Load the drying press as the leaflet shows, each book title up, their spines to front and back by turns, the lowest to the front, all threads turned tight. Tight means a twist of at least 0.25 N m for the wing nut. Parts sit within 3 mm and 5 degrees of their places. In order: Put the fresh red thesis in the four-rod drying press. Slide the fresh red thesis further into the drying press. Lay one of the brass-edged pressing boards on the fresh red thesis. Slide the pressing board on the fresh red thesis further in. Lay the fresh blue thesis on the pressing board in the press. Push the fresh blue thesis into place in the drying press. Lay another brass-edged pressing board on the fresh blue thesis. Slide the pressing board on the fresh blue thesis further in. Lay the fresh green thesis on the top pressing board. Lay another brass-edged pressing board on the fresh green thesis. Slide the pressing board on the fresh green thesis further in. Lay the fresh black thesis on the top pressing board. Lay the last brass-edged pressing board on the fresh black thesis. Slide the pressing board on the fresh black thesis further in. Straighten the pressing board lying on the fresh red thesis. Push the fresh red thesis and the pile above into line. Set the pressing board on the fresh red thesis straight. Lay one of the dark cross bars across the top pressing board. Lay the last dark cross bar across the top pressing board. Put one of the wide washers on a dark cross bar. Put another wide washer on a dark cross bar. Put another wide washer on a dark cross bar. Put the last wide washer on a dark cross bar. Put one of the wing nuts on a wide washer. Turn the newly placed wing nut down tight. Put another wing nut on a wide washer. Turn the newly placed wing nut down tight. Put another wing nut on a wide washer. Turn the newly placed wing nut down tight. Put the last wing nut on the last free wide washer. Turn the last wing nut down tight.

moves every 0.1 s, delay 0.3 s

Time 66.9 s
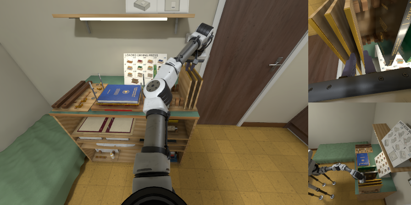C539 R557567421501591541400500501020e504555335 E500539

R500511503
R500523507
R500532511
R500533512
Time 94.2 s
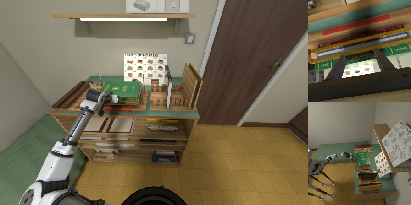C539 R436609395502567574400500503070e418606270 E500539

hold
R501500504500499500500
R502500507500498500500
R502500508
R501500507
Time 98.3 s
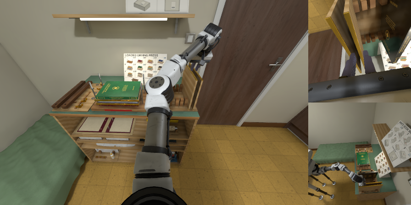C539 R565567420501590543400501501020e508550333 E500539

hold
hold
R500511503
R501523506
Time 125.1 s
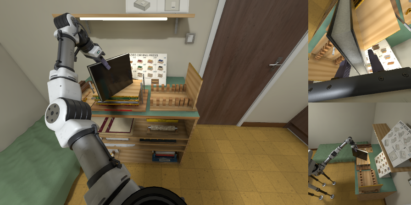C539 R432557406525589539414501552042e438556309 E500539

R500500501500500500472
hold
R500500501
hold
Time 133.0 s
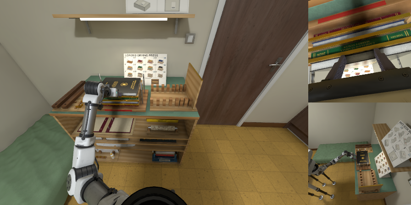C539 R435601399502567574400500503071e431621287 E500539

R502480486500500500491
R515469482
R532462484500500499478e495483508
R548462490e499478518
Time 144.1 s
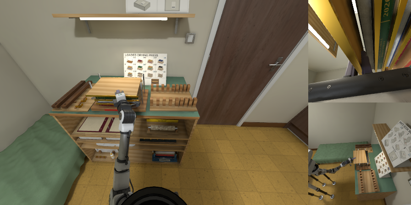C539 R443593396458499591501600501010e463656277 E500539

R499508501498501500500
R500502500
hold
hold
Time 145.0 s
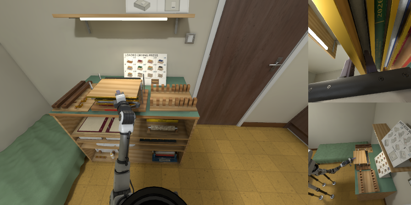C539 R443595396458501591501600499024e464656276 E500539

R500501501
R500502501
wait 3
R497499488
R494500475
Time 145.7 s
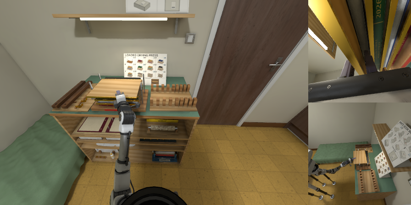C539 R443596396458501591501600499024e464657276 E500539

R490500463
R490500460499501502509
R492499469494505509500
R495499482489510516520
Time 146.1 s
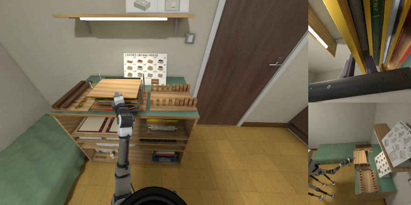C539 R442596390459501591501600499024e466658273 E500539

R496499492486514522500e471490486
R497500495485516524530
R498500496484517525500
R498501497483517525516
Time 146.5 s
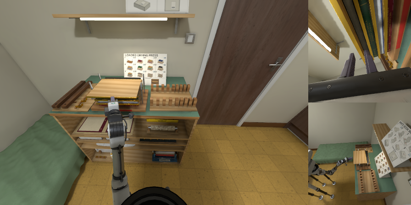C539 R439596379467504594485598490028e468661265 E500539

R498501496483517525500
R498501496484518525505e451464488
R498501498484518525500e452460489
R497502500484517525500
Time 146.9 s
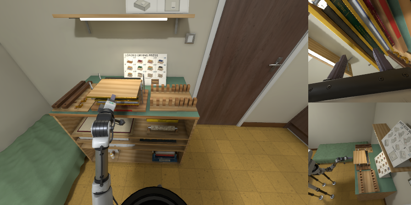C539 R438596377485517597449583478065e452654260 E500539

R498502502484517525500
R498503504484517525500
R498502505484517525500
R498503505484516525500
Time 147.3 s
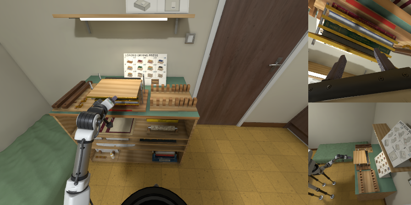C539 R437596376499536593419554478070e434639256 E500539

R498502505485515523500e478455510
R498502505487513520500e483460510
R498501507491509514500
R499501510494506508500
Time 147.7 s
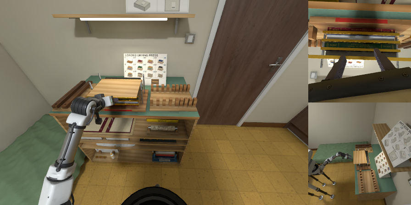C539 R436597378503557582402518491070e422621259 E500539

R500500512
R500500513499501501500
R500500516
R500500521
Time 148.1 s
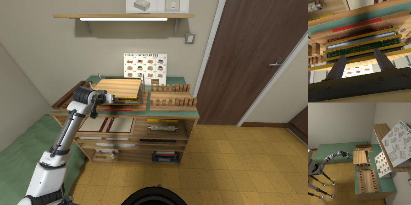C539 R436598382502567574400501503070e417609263 E500539

R500500523
R501500522
R501500519e502493514
R500501516
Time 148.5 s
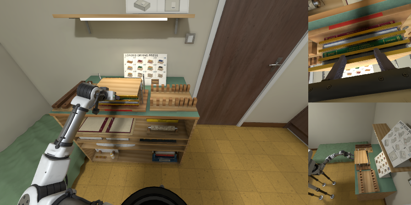C539 R436598388502567574400500503070e417606269 E500539

R500500510
hold
hold
hold
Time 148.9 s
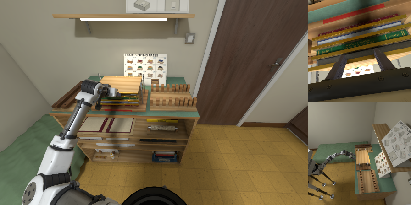C539 R436598395502567574400500503070e418604275 E500539

R499500502
R499500503
R500500504
hold
R500501502
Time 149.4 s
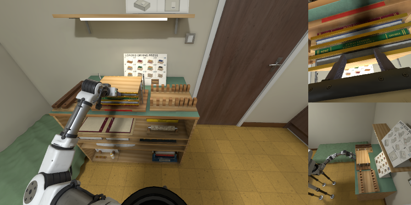C539 R436598396502567574400500503070e418604276 E500539

hold
R500500501
R501500501
hold
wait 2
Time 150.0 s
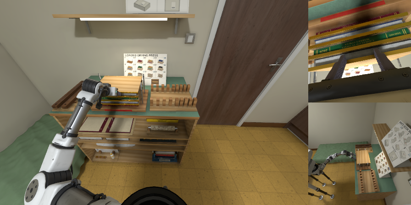C539 R436598397502567574400500503070e419603276 E500539

R500504494
R499510488
R499524489
R499537495e504523486
R500547499e507527487
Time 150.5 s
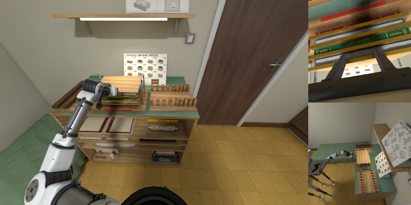C539 R436598396502567574400500503070e419604276 E500539

R500547500e508527488
R501538501
R500526503
R500513506
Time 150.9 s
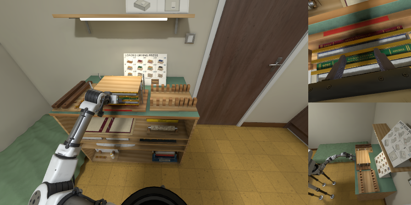C539 R436611393502567574400500503070e420613270 E500539

R500505509
R500500510
R500499509
R501499508
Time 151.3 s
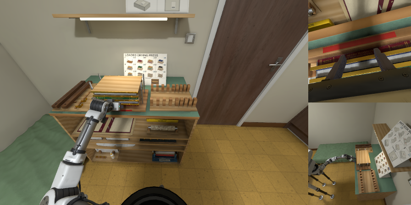C539 R436623395502567574400500503070e423619269 E500539

R500500509
R500501509501500501500
hold
hold
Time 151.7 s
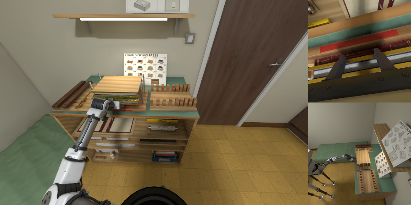C539 R436623397502568574400500503070e423618272 E500539

hold
hold
R501501507
R502501508
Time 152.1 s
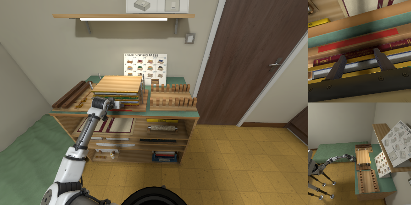C539 R435623398502568574400500503070e423618272 E500539

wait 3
R501498499
R501496491
R500496483e497502484
R499494480
R499496487
R500500495
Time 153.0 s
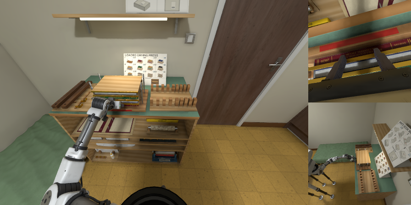C539 R436622397502567574400499503070e423618271 E500539

hold
hold
hold
R502494491
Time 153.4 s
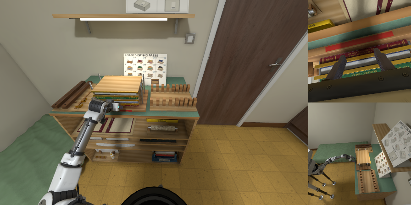C539 R436621391502567574400500503070e422619266 E500539

R506487482499501500500
R516481474496507501500
R525480472492513503500
R533482475487520505500e487468506
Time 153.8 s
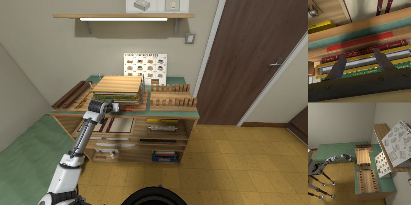C539 R436620389502567574400499503070e422619265 E500539

R538485479484524506500e488462516
R540487482482526506500e492461525
R539488482482527506497e497464529
R538487482483527507500e500465531
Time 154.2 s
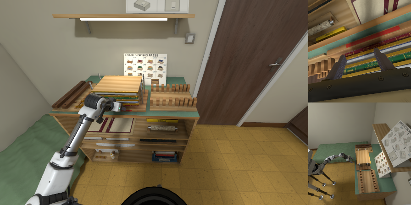C539 R447612379512576564403496523070e418612264 E500539

R537487483485527508500e503468531
R536487486488528510500e506469532
R535488488490529511500e508467531
R534488490492529512483e507459525
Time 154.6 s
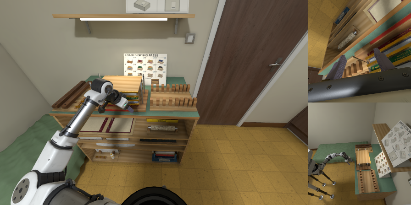C539 R463607371523590537419497558070e416597275 E500539

R533488491494529512474
R532487491495529512500e513453523
R532488491495528512492e515449520
R529488492495526511500e517445516
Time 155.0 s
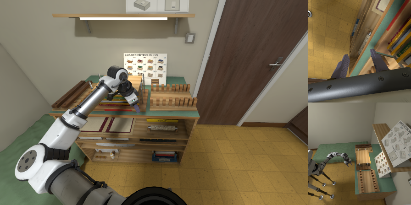C539 R477602366519597516449496586046e419583287 E500539

R526490493495524510497e519459517
R520492496496518507500e517473515
R514494497497513505500e512488512
R507497498
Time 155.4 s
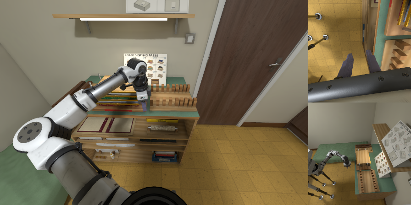C539 R489597363506600504486497599030e425564295 E500539

hold
R500500500500500500500
hold
hold
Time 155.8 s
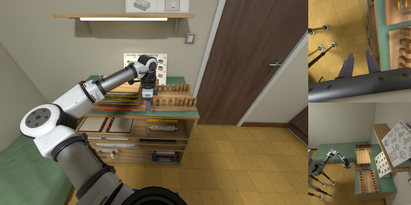C539 R494595362500600500502500600030e431556300 E500539

R500498500
R500492500e500492500
R500483500e500483500
R500475500e500477500
R500474500e500476500
R500474500e500476500
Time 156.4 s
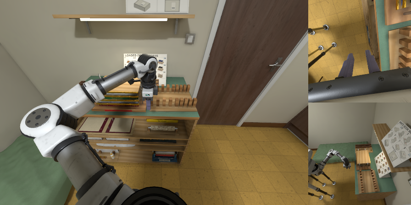C539 R494595362500600500502500600030e431557300 E500539

R500476500e500476500
R500481500e499478500
R500489500e499485499
hold
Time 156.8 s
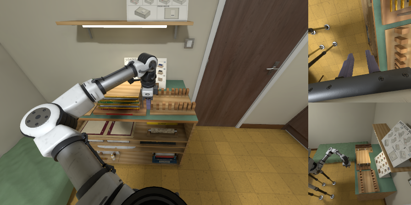C539 R494594362500600500502500600030e431557300 E500539

hold
hold
hold
hold
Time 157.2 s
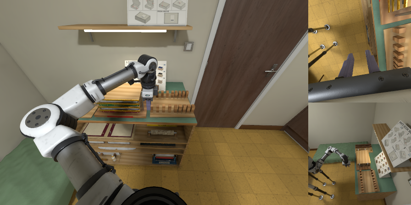C539 R494595362500600500502500600030e431556300 E500539

B503503500
B507507500
B513512500
B518517500
B523523500
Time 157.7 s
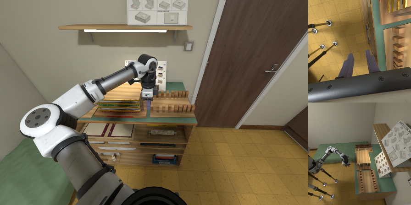C539 R494595362500600500502500600030e431556300 E500539

B528527500
B532531500
B535534499
B538538499
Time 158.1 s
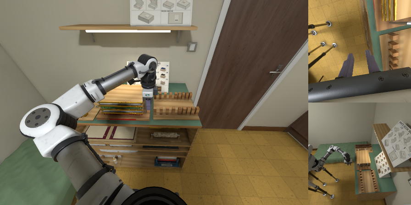C539 R494595362500600500502500600030e432556299 E500539

B542540500
B545543500
B546544500
B547546499
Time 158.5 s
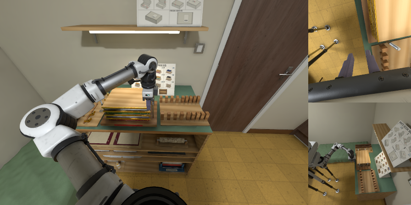C539 R494595362500600500502500600030e433556298 E500539

B548546500
B548547500
B547546500
B546545499
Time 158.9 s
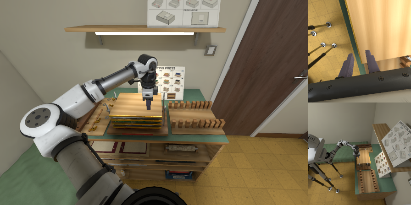C539 R494595362500600500502500600030e433556298 E500539

B545543499
B543541500
B540539500
B536535500
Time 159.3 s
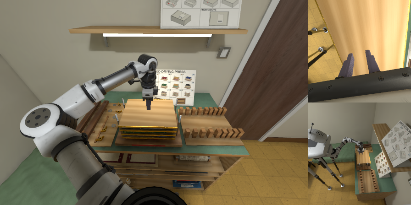C539 R494595362500600500502500600030e433556298 E500539

B533532500
B529528500
B525524500
B519519499
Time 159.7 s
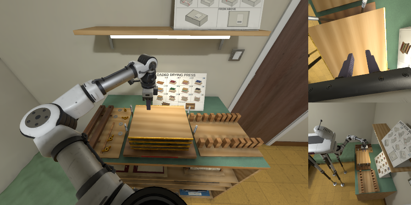C539 R494595362500600500502500600030e433556299 E500539

B514514500
B509509500
hold
hold
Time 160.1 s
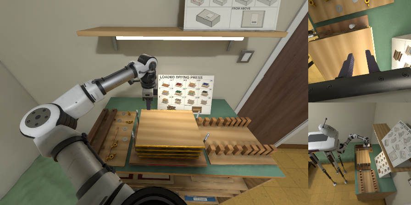C539 R494595362500600500502500600030e432556299 E500539

hold
hold
hold
R508504508499500500500
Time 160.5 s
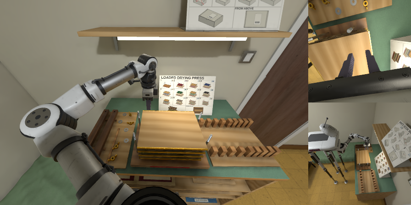C539 R494595362500600500502500600030e431556300 E500539

R518508515498500500500
R530514525497500500500
R536518531496500501500
R539522532494500501500e541507540
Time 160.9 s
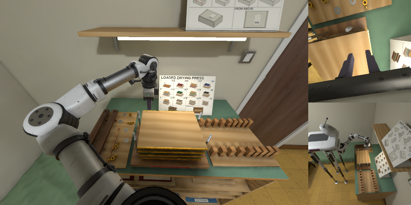C539 R496596364500600499502501600030e432556302 E500539

R538526530491500501500e545510539
R534533525486500500500e547509535
R530538519483500500500e548511531
R520542510481500500500e542517525
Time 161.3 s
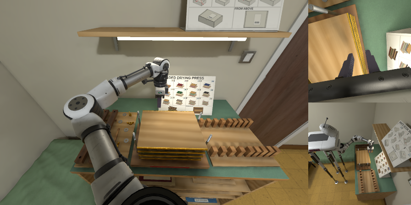C539 R510603375499600491502509600030e445559316 E500539

R512543502481500500500e536522521
R505543498482500501500e530521515
R504541497484500501500e527525512
R502540496488500500500e520525509
